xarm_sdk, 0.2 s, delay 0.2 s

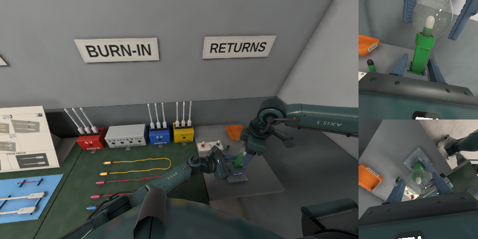R 348 -316 158, -1 0 -100, -84 54 1, 68. L 347 -316 76, -5 -99 -15, -100 5 -1, 50. Base. Camera 112 -13 593, 73 -12 -67, -16 -99 0
right.set_servo_cartesian([348.0, -315.5, 158.5, 179.6, 0.0, -122.6])
right.set_gripper_position(526)
left.set_servo_cartesian([347.2, -316.3, 76.1, -177.8, -81.6, -95.2])
left.set_gripper_position(383)
base.move(0.0, 0.0, 0.0)

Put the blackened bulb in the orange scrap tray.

right.set_servo_cartesian([352.0, -316.3, 213.8, 180.0, 0.2, -120.8])
left.set_servo_cartesian([351.1, -260.4, 89.3, -177.6, -81.6, -95.4])
